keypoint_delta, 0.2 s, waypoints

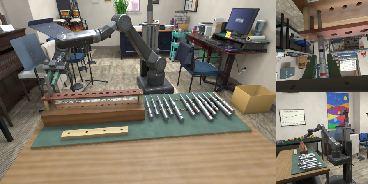R -425 329 686, -4 50 -87, 100 0 -4, 22. Base. Camera 541, 0 48 88, 100 0 0

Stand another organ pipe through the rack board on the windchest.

R506494526502503501502503501 B500500500
